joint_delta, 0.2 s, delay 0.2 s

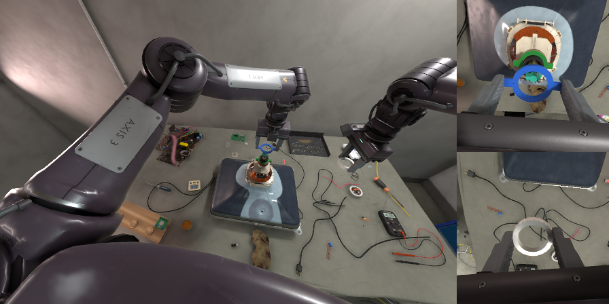R joints 124 43 -129 90 -76 23 -155, 533 -296 491, 0 -1 -100, 96 28 0, 48. L joints 109 -6 -122 60 -69 33 -17, 571 -27 451, 1 0 -100, 10 -100 0, 71. Torso joints 868. Base. Head 15 50. Camera 132 17 915, 62 17 -77, 26 -97 0

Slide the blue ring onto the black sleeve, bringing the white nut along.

R500500500500500500500496 L461496491493523472508494 B500500500
